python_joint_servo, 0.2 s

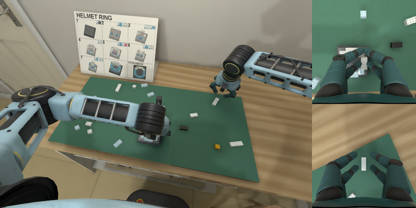R joints 93 37 -106 87 71 -72 172, 596 -205 883, 34 -16 -93, -44 -90 -1, 27, tips 19 -22 131, 19 21 131, -19 22 131, -19 -22 131. L joints 63 33 -87 129 -138 94 2, 382 47 852, 38 -4 -92, -2 -100 4, 0, tips 19 6 130, 19 -7 130, -19 -13 131, -19 15 131. Torso joints 663. Base. Head 10 53. Camera 127 12 1354, 58 10 -80, 17 -98 0
right.servo_j([1.632, 0.638, -1.843, 1.522, 1.243, -1.259, 3.006])
right.gripper.move(0.027)
right.move_thumb(0.019, -0.022, 0.131)
right.move_index(0.019, 0.021, 0.131)
right.move_middle(-0.019, 0.022, 0.131)
right.move_ring(-0.019, -0.022, 0.131)
left.servo_j([1.106, 0.575, -1.515, 2.248, -2.400, 1.638, 0.033])
left.gripper.move(0.000)
left.move_thumb(0.019, 0.006, 0.130)
left.move_index(0.019, -0.007, 0.130)
left.move_middle(-0.019, -0.013, 0.131)
left.move_ring(-0.019, 0.015, 0.131)
torso.move(0.663)
base.move(0.000, 0.000, 0.000)
head.move(0.175, 0.932)

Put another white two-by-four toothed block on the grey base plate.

right.move_ring(-0.019, -0.021, 0.131)
left.servo_j([1.100, 0.575, -1.518, 2.234, -2.400, 1.625, 0.026])
left.move_thumb(0.019, 0.005, 0.130)
left.move_index(0.019, -0.004, 0.129)
left.move_middle(-0.019, -0.009, 0.130)
left.move_ring(-0.019, 0.010, 0.129)
head.move(0.177, 0.932)
